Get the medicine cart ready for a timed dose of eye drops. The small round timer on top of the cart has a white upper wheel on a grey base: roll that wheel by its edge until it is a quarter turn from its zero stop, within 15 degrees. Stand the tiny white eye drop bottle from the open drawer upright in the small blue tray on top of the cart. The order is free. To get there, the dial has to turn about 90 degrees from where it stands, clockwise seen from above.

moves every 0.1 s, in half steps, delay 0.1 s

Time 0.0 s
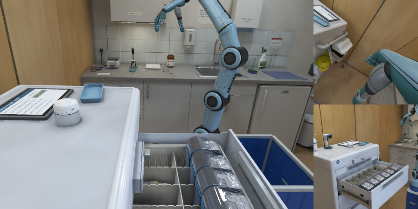C523 R522517564500600500400500496114t518487647i525624648m505625649r485625645l467623622e603545526

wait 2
Ri501500500r500488501l500497501
Ri502500500m502500500r500451492l502474508
Ri503500500r502430465l507437495
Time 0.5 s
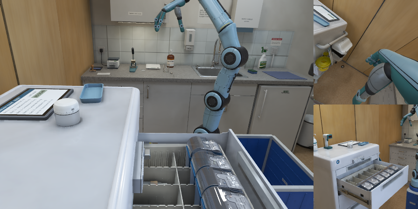C523 R522517564500600500400500496114t518487647i525624648m505625649r485623645l467622623e603545526

Rm502500500r503439437l509427462
Rr503470444l505453445
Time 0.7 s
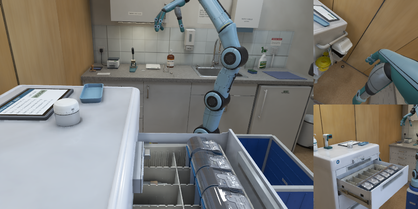C523 R522517564500600500400500496114t518487647i527624649m506625649r485577636l469594630e603545526

Rm501500500l502485454
Rr500500491l500500482
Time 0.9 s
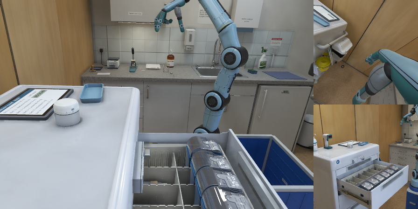C523 R522517564500600500400500496114t518487647i528624648m507625649r488548589l475545592e603545526

Ri500499500r500500497l501501493
R500504493t500503501i500494501m500496500
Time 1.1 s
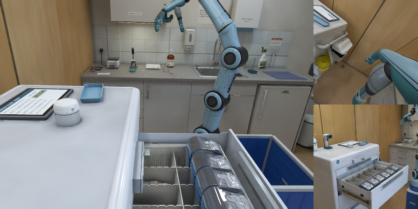C523 R522517564500600500400500496114t518487647i528624648m507625649r488547580l474546574e603545526

R500512484t500507501i500491501m500493500
R498528462t500510501i500489500m500490500
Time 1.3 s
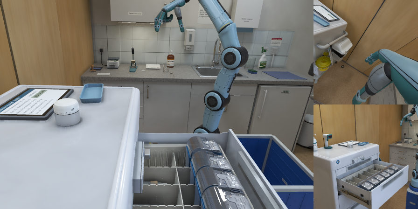C523 R522517564500600500400500496114t518487647i528622649m508624649r488547579l475547572e603545526

R497546437t500511500i500489500m500489500
R497558418t500511500i500490500m500489500
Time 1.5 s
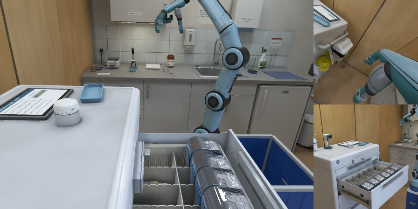C523 R522518562500600500400500496104t518494648i528614650m507618649r488547579l475547571e606545525

R496562413t500511500i500490500m500489500
R497562415t500511500i500489500m500489500
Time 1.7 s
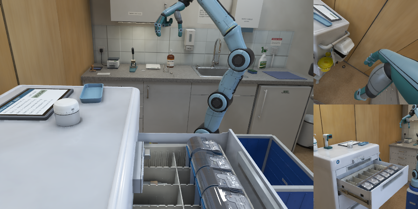C523 R521523555500600500400500496091t518501648i528608649m507611649r488547579l475547571e613547524

R497562418t500511500i500489500m500489500
R497560418t500511500i500489500m500489500
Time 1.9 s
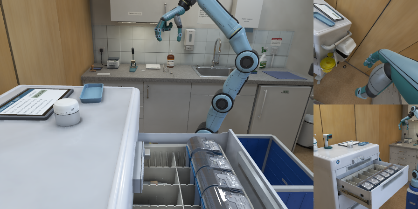C523 R521528548501600500400501496077t518507648i528601649m507604649r488547579l475547571e622549527

R496558420t500510500i500489500m500489500
R496558420t500510500i500489500m500489500
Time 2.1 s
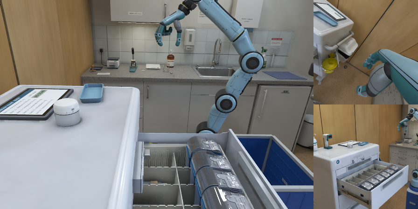C523 R521533542501600500400501496064t518514648i528594649m507597649r488547579l475547571e628551533

R496558420t500509500i500489500m500489500
R495558419t500510500m500489500
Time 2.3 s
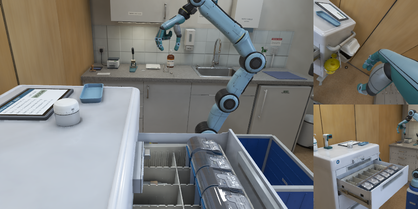C523 R520538535500600501400500496051t518520648i528587649m507590649r488547579l475547571e632552542

R497560415t500510500i500494500m500495500
R495562412t500509500i500496500m500495500
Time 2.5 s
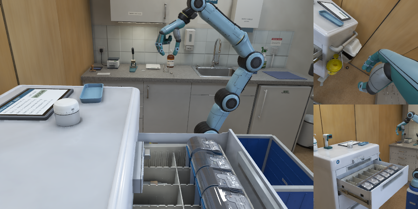C523 R520543529500600501400500496039t518525648i528581649m507584649r488547579l475547571e634553551

R497568406t500504500m500496500
R494574398t500501499i500498499m500498499
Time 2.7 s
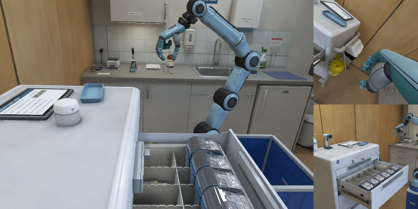C523 R520548522500600501400500496030t518531648i528578649m507581649r488547579l475547571e632553560

R496580390t500508498i500495499m500495499r500501498l500500498
R495584384t500501500i501500500m500499500r500501500l500499500
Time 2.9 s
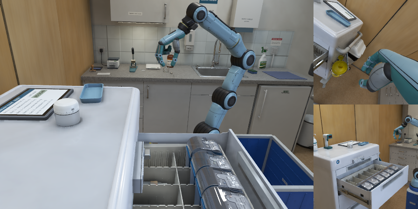C523 R519554514500600501400500496027t518533648i528577649m507578649r488547579l475547571e628553568

R495586384i500501501
R494586382r500500501
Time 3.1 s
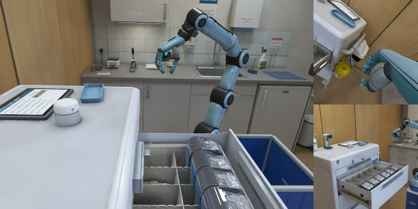C523 R519561504500600501400500496020t518537647i528575649m507576648r488548578l474547570e622553573

R495588384i500501500
R494588382
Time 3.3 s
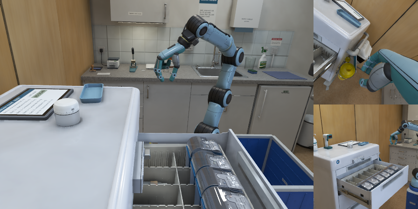C523 R518568495500600501400500496024t518535648i528577650m507577649r488548579l474546571e615551575

R495588384
R495586384l501501500
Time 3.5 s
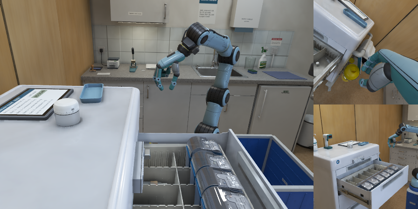C523 R517575485500600501400500496025t518534648i528577649m507577649r488548579l474546571e609550574

R495586384
R494586382
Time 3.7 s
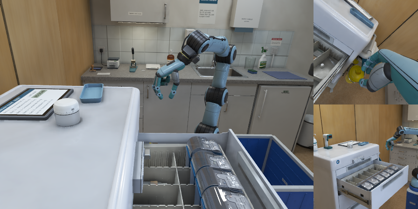C523 R517582475500600501400500496025t518534648i528577649m507577649r488548579l474546571e604548571

R495586384
R493588385
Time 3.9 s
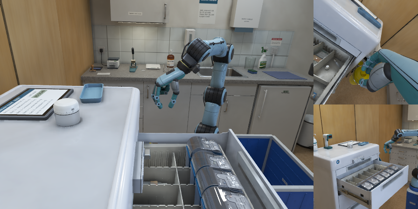C523 R516589466500600501400500496025t518534648i528577649m507577649r488548579l475547571e599546565

R493590388
R489596390
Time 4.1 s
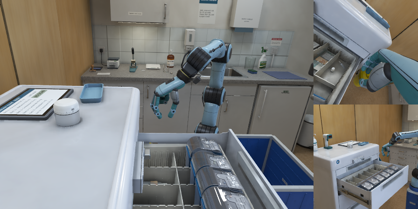C523 R516596456500600501400500496025t518534648i528577649m507577649r488548579l475547571e594545559

R488600395
R485604399
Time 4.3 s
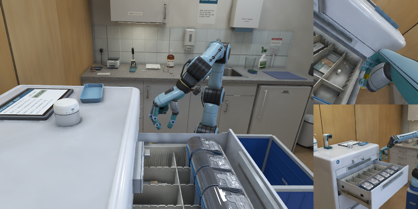C523 R515604447500600501400500496025t518534648i528577649m507577649r488548579l475547571e590544551

R484606412
R479606431
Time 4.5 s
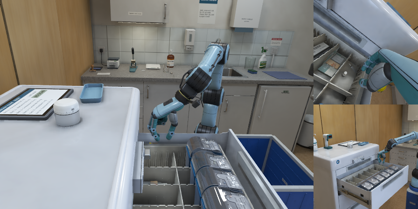C523 R514612438500600501400500496025t518534648i528577649m507577649r488548579l475547571e586544543

R479598454
R481578476
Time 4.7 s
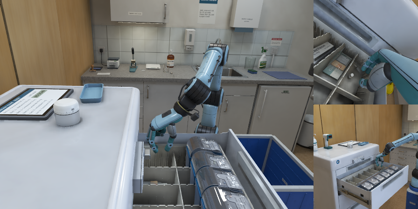C523 R512621432500600501400500496025t518534648i528577649m507577649r488548579l475547571e583544536

R485554490
hold
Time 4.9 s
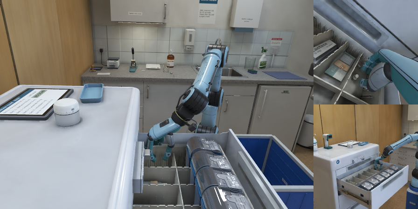C523 R511629429500600501400500496025t518534648i528577649m507577649r488548579l475547571e581545531

hold
hold
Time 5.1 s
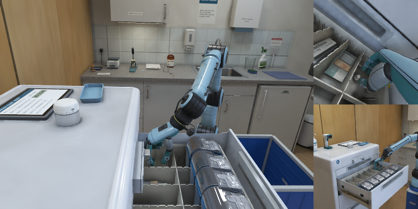C523 R510632428500600500400500496025t518534648i528577649m507577649r488548579l475547571e581545530

R500500500
hold
Rt500501500
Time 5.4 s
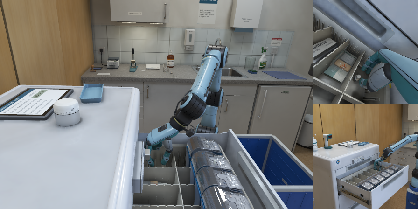C523 R510632428500600500400500496025t518534648i528577649m507577649r488548579l475547571e581545530

R499506498
R497514495
R494526494
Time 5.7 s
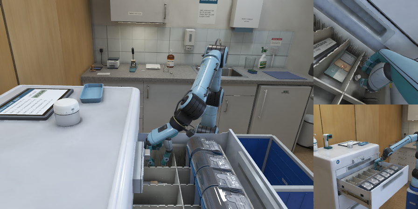C523 R510633428500600500400500496024t518535648i528577649m507577649r488548579l475547571e581545530

R494534494
R496538498
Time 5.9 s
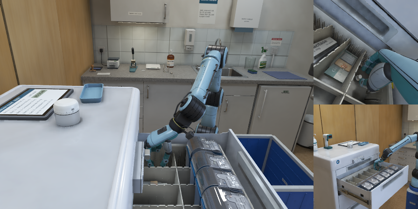C523 R509635428500600500400500496024t518535648i528577649m507577649r488548579l475547571e580545529

R499540498
R500538500
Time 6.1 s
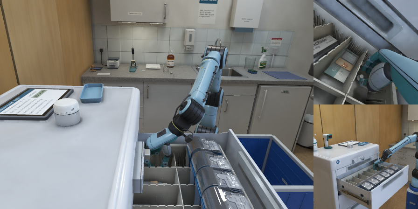C523 R509638427500600500400500496024t518535648i528577649m507577649r488548579l475547571e580546528

R500534500
R500522500
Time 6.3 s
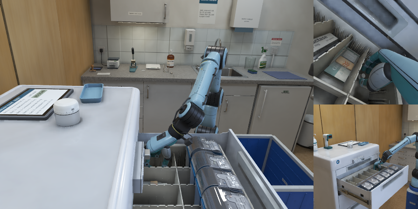C523 R509641427500600500400500496024t518535648i528577649m507577649r488548579l475547571e579546527

hold
hold
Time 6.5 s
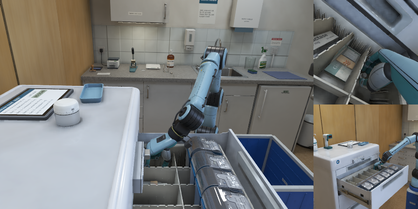C523 R509643427500600500400500496024t518535648i528577649m507577649r488548579l475547571e579546526

hold
Rt500501500i500499500m500499500
Rt500505500i500495500m500496500
Rm500495500
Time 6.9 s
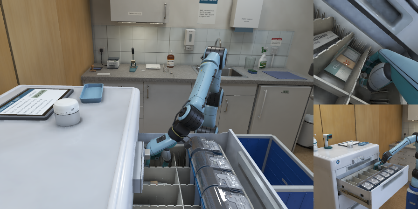C523 R509643427500600500400500496024t518535648i528577649m507577649r488548579l475547571e579546526

Rt500505500i500495500m500495500
Rt500505500i500495500m500495500
